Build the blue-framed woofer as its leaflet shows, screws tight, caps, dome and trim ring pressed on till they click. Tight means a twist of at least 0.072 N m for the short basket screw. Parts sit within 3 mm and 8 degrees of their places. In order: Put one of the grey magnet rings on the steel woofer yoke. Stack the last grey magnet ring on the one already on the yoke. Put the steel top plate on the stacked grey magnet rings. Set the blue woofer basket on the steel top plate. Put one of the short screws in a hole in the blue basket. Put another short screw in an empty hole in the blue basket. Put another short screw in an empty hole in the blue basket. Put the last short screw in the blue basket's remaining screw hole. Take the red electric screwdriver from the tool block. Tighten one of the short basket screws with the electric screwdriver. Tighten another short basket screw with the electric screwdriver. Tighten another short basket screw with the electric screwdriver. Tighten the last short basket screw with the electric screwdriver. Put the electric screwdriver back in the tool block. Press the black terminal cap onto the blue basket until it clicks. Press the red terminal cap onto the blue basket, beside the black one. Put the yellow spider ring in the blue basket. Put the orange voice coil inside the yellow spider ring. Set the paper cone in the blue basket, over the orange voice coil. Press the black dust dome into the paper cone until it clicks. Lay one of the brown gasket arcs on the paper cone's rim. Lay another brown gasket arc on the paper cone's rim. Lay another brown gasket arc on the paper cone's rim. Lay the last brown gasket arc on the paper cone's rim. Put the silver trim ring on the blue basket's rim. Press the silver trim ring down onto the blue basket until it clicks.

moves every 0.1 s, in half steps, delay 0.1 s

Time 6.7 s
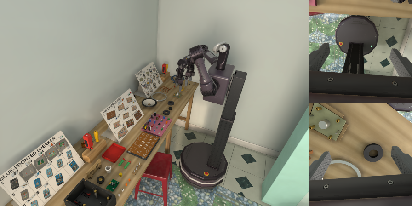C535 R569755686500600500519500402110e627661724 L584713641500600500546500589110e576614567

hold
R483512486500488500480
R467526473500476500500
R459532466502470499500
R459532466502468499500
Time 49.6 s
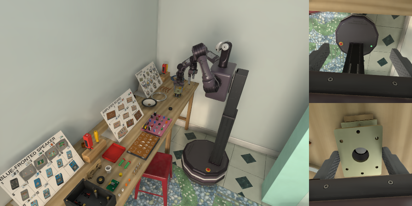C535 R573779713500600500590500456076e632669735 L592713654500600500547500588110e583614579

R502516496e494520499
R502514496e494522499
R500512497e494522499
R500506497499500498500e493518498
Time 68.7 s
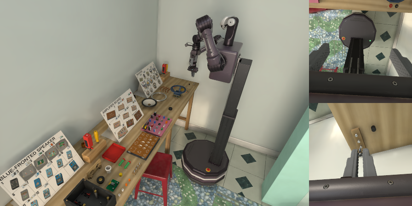C535 R620757767515597519423499563008e667641746 L592668654500600500547500588110e583569579

R443500415500514500500
R441500416500514500500
R440498415500514500500
R440498415500514500500
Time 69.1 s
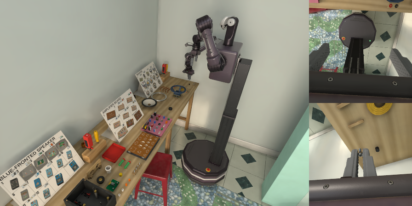C535 R607757749517597518430500571008e654644744 L592668654500600500547500588110e583569579

R440498415498514501500
R440502415498514501500
R440508418500514500500
R445524421500514500500
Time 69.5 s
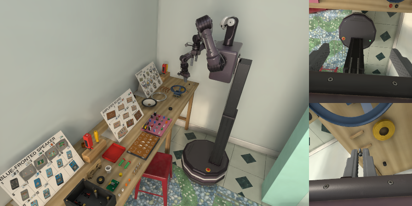C535 R593758730519597515438500579008e640648739 L592668654500600500547500588110e583569579

R449544428500514500500
R463562445500514500500e441544448
R479576468500510500500e456546450
R494564487501506502500
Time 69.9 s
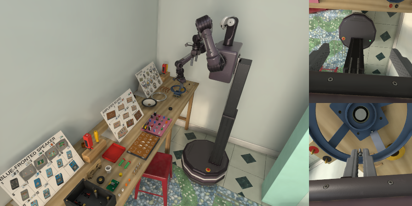C535 R583769717521597513447500585008e625656729 L592668654500600500547500588110e583569579

R501530494
hold
R502496499498500501500
R502498499
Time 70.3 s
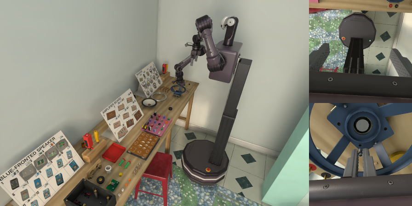C535 R583776716521597513449500586008e622661724 L592668654500600500547500588110e583569579

hold
R502502499
R502508499
R503512497
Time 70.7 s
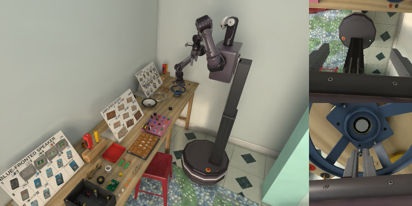C535 R583776716521597512449500586008e623661725 L592668654500600500547500588110e583569579

R503512497
R502512499
R502510499
R502506499
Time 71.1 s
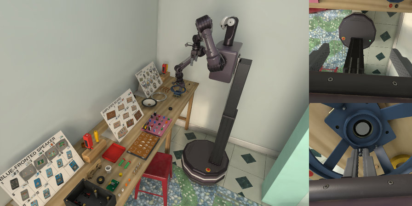C535 R583780716521597512449500586008e622663723 L592668654500600500547500588110e583569579

hold
R503500497
hold
hold
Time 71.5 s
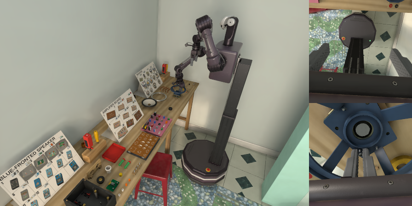C535 R583780716521597512449500586008e622664723 L592668654500600500547500588110e583569579

hold
R502498499502500499510
R502498499502500499509
hold
hold
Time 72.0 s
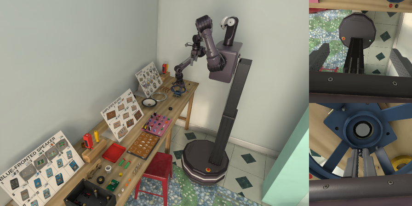C535 R583780716521597513449500586008e622664722 L592668654500600500547500588110e583569579

hold
hold
R500496497
R500486497
R502472499
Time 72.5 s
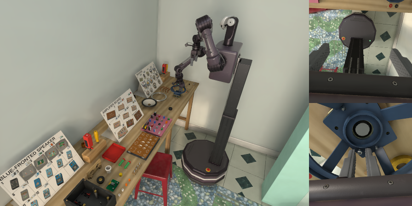C535 R583780716521597513449500586017e622664722 L592668654500600500547500588110e583569579

R509448508
R519432520498496501500
R536438543498494501500
R551454562500494500500
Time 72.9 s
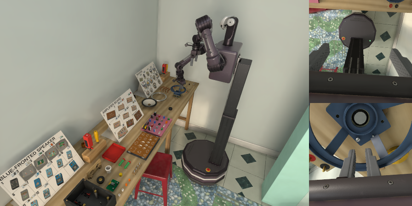C535 R584770718520597513447500585017e626658729 L592668654500600500547500588110e583569579

R558472574502494499500
R561486577500494500500
R561494577500496500500
R561498577500496500500
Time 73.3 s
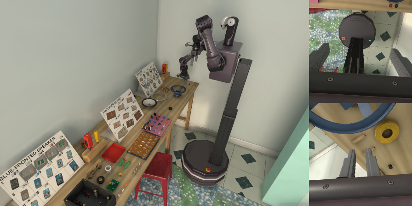C535 R596763734519597514443500582017e640651738 L592668654500600500547500588110e583569579

R561498577500494500500
R561498577502494499500
R562498578502494499500
R562498578500494500500
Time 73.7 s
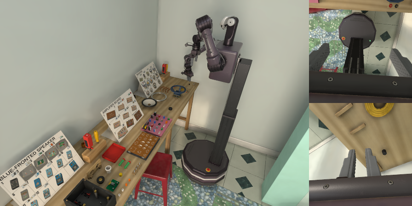C535 R610763752519597514440500580017e653648743 L592668654500600500547500588110e583569579

R561500577500494500500
R561502577500494500500e529490504
R560510575500494500500
R553524570503496500500
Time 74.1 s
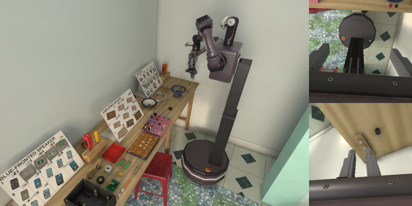C535 R623764770519597515437501577017e662645745 L592668654500600500547500588110e583569579

R541548549503496500500
R524560526500496500500
R512540511
R501512502
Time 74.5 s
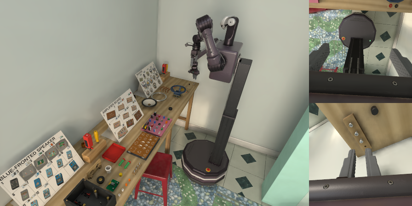C535 R632774782519597515434501575017e662650744 L592668654500600500547500588110e583569579

R499498496
hold
hold
hold
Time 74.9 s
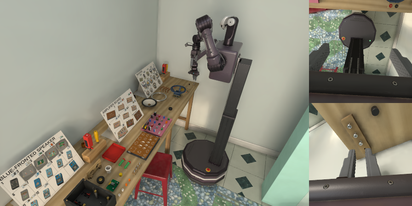C535 R632776782518597516434500575017e661652744 L592668654500600500547500588110e583569579

R505528503501500502503
R512558508501498502500
R514558507
R508540504
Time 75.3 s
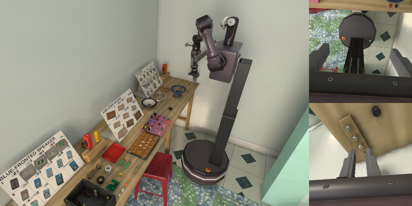C535 R634782784518597516434500575017e658656742 L592668654500600500547500588110e583569579

R506518501
R503502497
hold
hold
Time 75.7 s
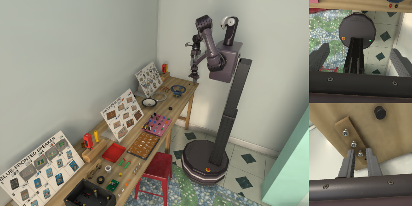C535 R635788785518597516433500575020e656661740 L592668654500600500547500588110e583569579

R502498499
hold
hold
hold
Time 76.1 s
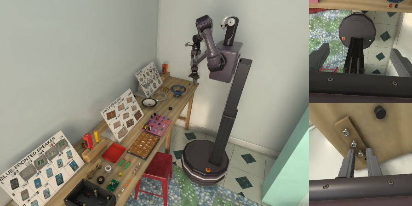C535 R635788785518597516433500575020e656661740 L592668654500600500547500588110e583569579

hold
hold
R502496496
R502494496
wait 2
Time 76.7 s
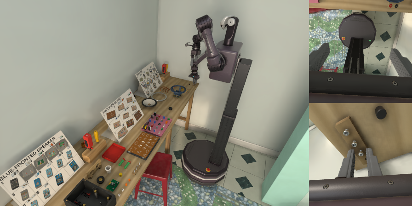C535 R635788785518597516433500575020e656661741 L592668654500600500547500588110e583569579

hold
R500498497
R500500497
hold
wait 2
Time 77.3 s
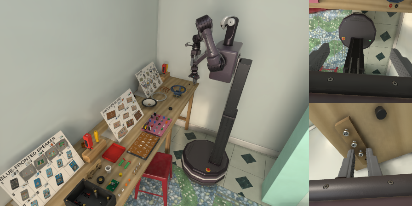C535 R635788785518597516433500575020e656661741 L592668654500600500547500588110e583569579

R503498497500500500480
hold
R500496497
hold
hold
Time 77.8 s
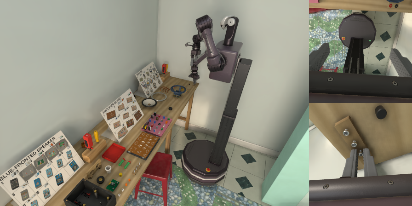C535 R635788785518597516433500575008e656661740 L592668654500600500547500588110e583569579

hold
R502490496
R502478496
R500456497
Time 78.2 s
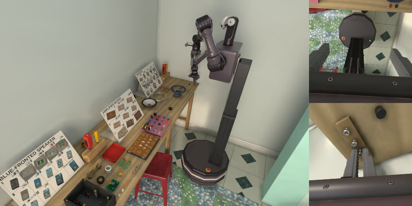C535 R635787785518597516433500575008e656660741 L592668654500600500547500588110e583569579

R502430496500504500500
R495412488
R485406479500504500500
R471412465499504498500
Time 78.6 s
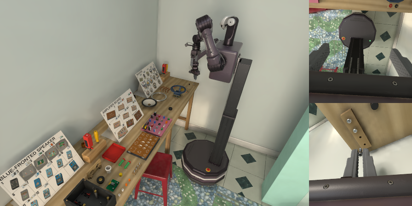C535 R634771783517597516435499576008e664650744 L592668654500600500547500588110e583569579

R455426449499504498500
R441450435500504497500
R433472428500506497500
R429488424e439500496
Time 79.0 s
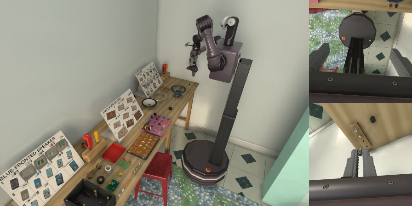C535 R623758772519597516437500578008e666643746 L592668654500600500547500588110e583569579

R429496421500504500500
R431498422500504500500
R431498422500504500500
R432498424500504500500
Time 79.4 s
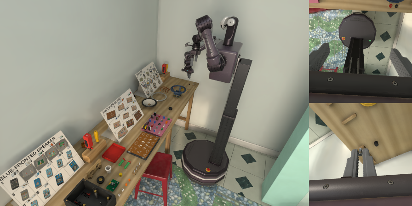C535 R607757755520597515440500580008e654644744 L592668654500600500547500588110e583569579

R431498422498504501500
R431498422498504501500
R431498422500504500500
R429498424500504500500
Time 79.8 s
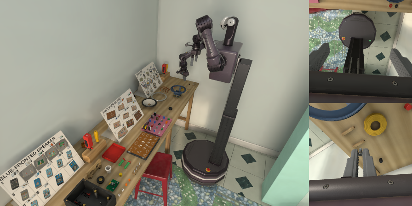C535 R591757739520597514442500582008e639647739 L592668654500600500547500588110e583569579

R431500422500504500500
R431502422501504502500
R430508425501504502500
R434522430500504500500
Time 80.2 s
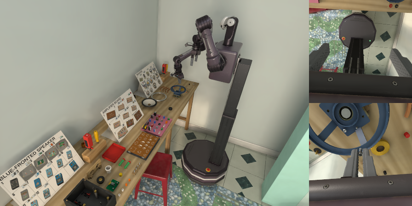C535 R576758722520597513445500584008e624651729 L592668654500600500547500588110e583569579

R442542436500504500500
R456562450501504502500
R476578471501504502500
R491564486
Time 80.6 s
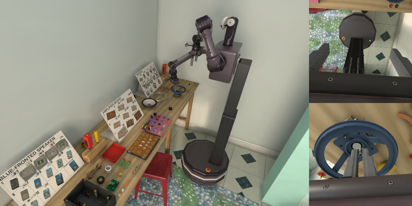C535 R564769710521597513448500585008e611659713 L592668653500600500547500588110e583569579

R500528497
hold
hold
hold
